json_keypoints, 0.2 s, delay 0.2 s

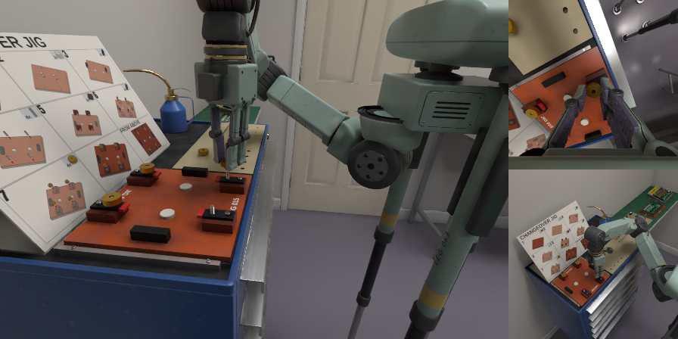R 539 160 85, 0 0 -100, -90 43 0, 23. Base. Camera 448 582 260, 9 -90 -43, -99 -11 3
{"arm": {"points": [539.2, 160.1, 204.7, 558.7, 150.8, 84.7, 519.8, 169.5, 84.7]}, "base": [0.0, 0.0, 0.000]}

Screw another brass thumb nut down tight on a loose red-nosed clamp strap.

{"arm": {"points": [539.4, 159.8, 195.7, 555.0, 152.4, 75.7, 524.1, 167.4, 75.7]}, "base": [-0.2, -0.2, 0.000]}
